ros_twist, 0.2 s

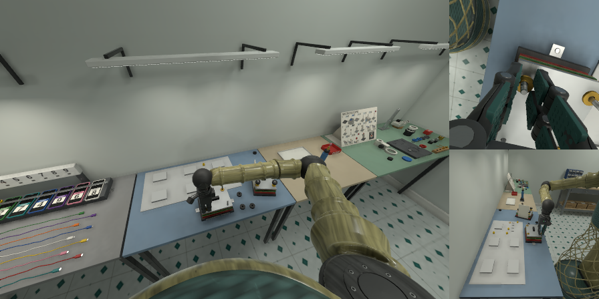R 552 -67 103, 1 2 -100, 100 -3 1, 18. Base. Camera 131 -28 830, 73 -25 -64, -32 -95 0

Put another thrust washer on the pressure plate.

twist: {linear: {x: -0.006, y: -0.004, z: -0.005}, angular: {x: 0.00, y: 0.00, z: 0.00}}
gripper: {position: 0.009}
cmd_vel: {linear: {x: 0.000, y: 0.000}, angular: {z: 0.00}}
